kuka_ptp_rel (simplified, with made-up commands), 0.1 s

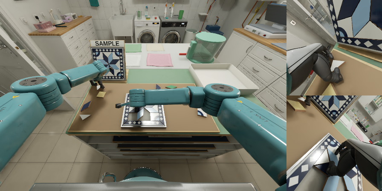R joints 78 8 -94 95 34 -84 93, 488 40 27, -1 2 -100, 100 0 -1, 17, tips 18 26 106, 17 70 108, 6 45 63. L joints 84 21 -97 43 52 -76 99, 664 332 15, 0 0 -100, -41 -91 0, 23, tips 16 -20 106, 17 -73 107, 6 -44 74. Torso joints 307. Base. Head 0 49. Camera 146 0 510, 66 0 -75, 0 -100 0

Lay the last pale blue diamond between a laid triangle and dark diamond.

R: GRIP(1.8)
R: SET_thumb({thumb_x -0.9, thumb_y -5.9, thumb_z 1.9})
R: SET_index({index_x -1.1, index_y 5.1, index_z 2.2})
L: PTP_REL {A1 0.01, A2 0.03, A3 0.00, A4 0.05, A5 -0.01, A6 -0.02, A7 0.02}
L: GRIP(14.2)
L: SET_thumb({thumb_x 1.0, thumb_y -6.0, thumb_z 0.0})
L: SET_index({index_x 1.0, index_y 5.0, index_z 0.0})
